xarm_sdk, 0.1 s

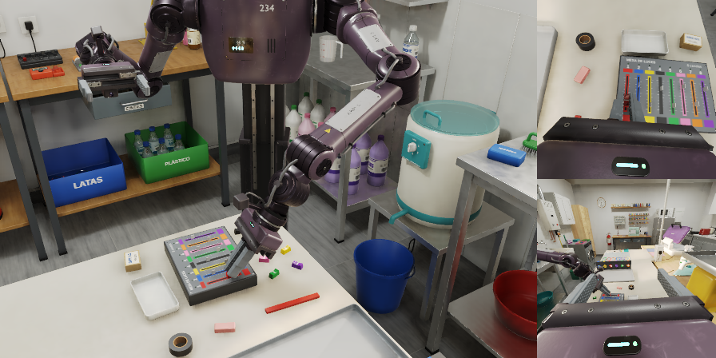R 432 -260 359, 84 53 -7, 54 -84 7, 110. L 622 5 52, 30 -54 -79, -87 -50 1, 10. Camera 1438 161 752, -86 -8 -50, -10 100 0
right.set_servo_cartesian([432.0, -259.8, 359.3, 136.9, -84.4, 75.6])
right.set_gripper_position(850)
left.set_servo_cartesian([621.6, 5.2, 52.3, 179.5, -38.0, -59.9])
left.set_gripper_position(75)

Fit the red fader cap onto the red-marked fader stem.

right.set_servo_cartesian([431.7, -259.7, 359.2, 136.2, -84.3, 76.3])
left.set_servo_cartesian([621.6, 4.7, 54.3, 179.6, -38.0, -59.8])
left.set_gripper_position(3)
